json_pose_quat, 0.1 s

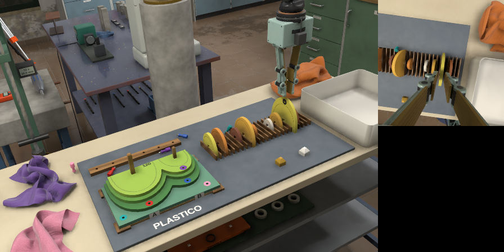R 668 -46 162, 0 2 -100, -39 -92 -2, 20. Camera 116 1029 751, 59 -62 -52, -75 -65 -9
{"arm": {"position": [0.668, -0.046, 0.162], "rotation": [0.008, -0.980, 0.197, 0.000], "gripper": 0.020}}

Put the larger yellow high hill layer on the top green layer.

{"arm": {"position": [0.668, -0.046, 0.160], "rotation": [0.001, -0.981, 0.193, 0.001]}}
